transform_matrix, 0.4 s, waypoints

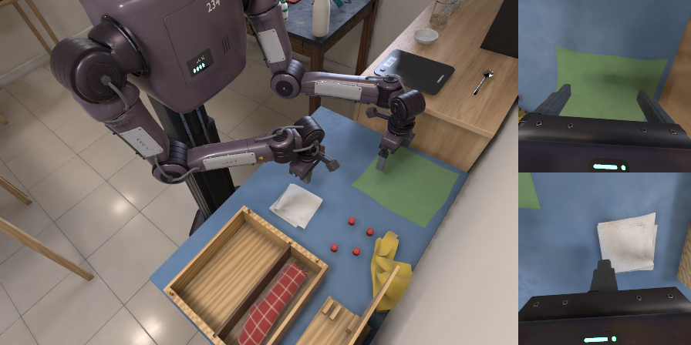R 333 91 92, 0 0 -100, 0 -100 0, 0. L 485 318 96, -1 2 -100, -1 100 2, 108. Base. Camera 648 -371 901, -45 39 -80, 75 65 -10
right matrix: 1.000 0.003 0.003 0.333 0.003 -1.000 0.001 0.091 0.003 -0.001 -1.000 0.092; gripper: 0.000
left matrix: -1.000 -0.007 -0.009 0.485 -0.007 1.000 0.021 0.318 0.009 0.021 -1.000 0.096; gripper: 0.108
base: 0.000 0.000 0.000

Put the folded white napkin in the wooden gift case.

right matrix: 1.000 0.003 0.003 0.333 0.003 -1.000 -0.003 0.094 0.003 0.003 -1.000 0.092
left matrix: -1.000 -0.007 -0.009 0.486 -0.007 1.000 0.016 0.322 0.009 0.017 -1.000 0.095
base: 0.000 0.028 0.001
